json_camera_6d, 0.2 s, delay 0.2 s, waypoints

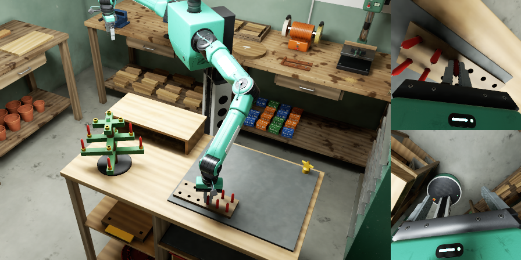R -498 -565 2217, -2 78 62, -41 -58 71, 110. L 55 305 1650, -3 78 62, -100 -4 0, 11. Base. Camera 1319, 2 -78 -62
{"right": {"position": [-0.498, -0.565, 2.217], "rotation": [-0.912, 0.239, -0.332, -0.409, -0.577, 0.708], "gripper": 0.110}, "left": {"position": [0.055, 0.305, 1.650], "rotation": [-0.031, 0.623, -0.782, -0.999, -0.044, 0.005], "gripper": 0.011}, "base": [0.000, 0.000, 0.000]}

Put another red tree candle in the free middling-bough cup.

{"right": {"position": [-0.498, -0.565, 2.217], "rotation": [-0.912, 0.239, -0.332, -0.409, -0.576, 0.708], "gripper": 0.110}, "left": {"position": [0.055, 0.288, 1.637], "rotation": [-0.032, 0.621, -0.783, -0.999, -0.040, 0.009], "gripper": 0.000}, "base": [0.000, 0.000, -0.001]}
